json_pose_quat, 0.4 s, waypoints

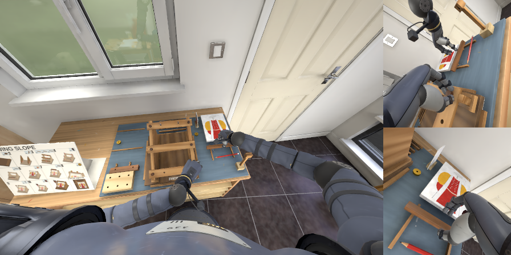R 564 -139 862, 0 0 -100, 97 23 0, 37, tips 15 21 124, 24 73 126, 7 73 125, -10 40 66, -22 39 60. L 368 18 888, 42 8 -91, -78 53 -32, 6, tips 15 -35 124, 24 -55 125, 6 -57 125, -10 -43 56, -22 -42 51. Base. Head 6 52. Camera 124 8 1558, 61 6 -79, 11 -99 0
{"right": {"position": [0.564, -0.139, 0.862], "rotation": [0.001, 0.619, 0.785, 0.000], "gripper": 0.037, "thumb": [0.015, 0.021, 0.124], "index": [0.024, 0.073, 0.126], "middle": [0.007, 0.073, 0.125], "ring": [-0.010, 0.040, 0.066], "little": [-0.022, 0.039, 0.060]}, "left": {"position": [0.368, 0.018, 0.888], "rotation": [0.206, -0.477, 0.851, -0.070], "gripper": 0.006, "thumb": [0.015, -0.035, 0.124], "index": [0.024, -0.055, 0.125], "middle": [0.006, -0.057, 0.125], "ring": [-0.010, -0.043, 0.056], "little": [-0.022, -0.042, 0.051]}, "base": [0.000, 0.000, 0.000], "head": [0.105, 0.909]}

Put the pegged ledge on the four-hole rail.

{"right": {"position": [0.564, -0.139, 0.837], "gripper": 0.016, "thumb": [0.015, 0.033, 0.124], "index": [0.024, 0.060, 0.126], "middle": [0.007, 0.061, 0.125], "ring": [-0.010, 0.040, 0.067], "little": [-0.021, 0.039, 0.060]}, "left": {"position": [0.368, 0.018, 0.887], "rotation": [0.205, -0.477, 0.852, -0.070], "gripper": 0.000, "thumb": [0.014, -0.035, 0.124], "index": [0.024, -0.055, 0.126]}}
